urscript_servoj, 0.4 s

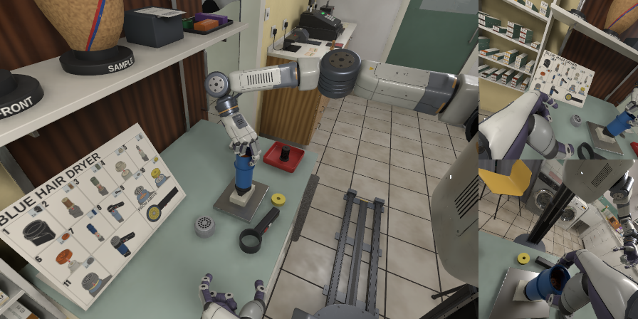R joints 92 6 -113 33 137 -105 -133, 603 -96 200, 1 1 -100, -93 36 0, 49, tips 16 17 124, 24 82 125, 6 82 125, -10 42 56, -22 42 51. L joints -45 69 28 131 65 -19 73, 449 277 233, 30 -81 -50, -94 -35 0, 52, tips 15 -1 124, 15 -92 125, 6 -43 75, -10 -40 66, -22 -39 59. Torso joints 802. Base. Camera 364 458 688, 32 -70 -64, -90 -44 3
servoj([1.6066, 0.0968, -1.9690, 0.5775, 2.3992, -1.8290, -2.3196]) # right
rq_move(124) # right
set_thumb([0.016, 0.017, 0.124]) # right
set_index([0.024, 0.082, 0.125]) # right
set_middle([0.006, 0.082, 0.125]) # right
set_ring([-0.010, 0.042, 0.056]) # right
set_little([-0.022, 0.042, 0.051]) # right
servoj([-0.7884, 1.2107, 0.4816, 2.2827, 1.1332, -0.3266, 1.2672]) # left
rq_move(118) # left
set_thumb([0.015, -0.001, 0.124]) # left
set_index([0.015, -0.092, 0.125]) # left
set_middle([0.006, -0.043, 0.075]) # left
set_ring([-0.010, -0.040, 0.066]) # left
set_little([-0.022, -0.039, 0.059]) # left
set_torso([0.802])
set_base([0.000, 0.000, 0.0000])

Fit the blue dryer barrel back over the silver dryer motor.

servoj([1.5947, 0.0987, -1.9664, 0.5801, 2.3913, -1.8186, -2.3229]) # right
rq_move(163) # right
set_thumb([0.021, 0.067, 0.102]) # right
set_index([0.021, 0.055, 0.119]) # right
set_middle([0.006, 0.055, 0.116]) # right
set_ring([-0.011, 0.042, 0.056]) # right
set_little([-0.021, 0.041, 0.052]) # right
servoj([-0.7890, 1.2098, 0.4824, 2.2835, 1.1327, -0.3272, 1.2671]) # left
rq_move(116) # left
set_middle([0.006, -0.043, 0.074]) # left
set_ring([-0.010, -0.041, 0.065]) # left
set_little([-0.021, -0.039, 0.060]) # left
set_base([0.000, 0.000, 0.0002])
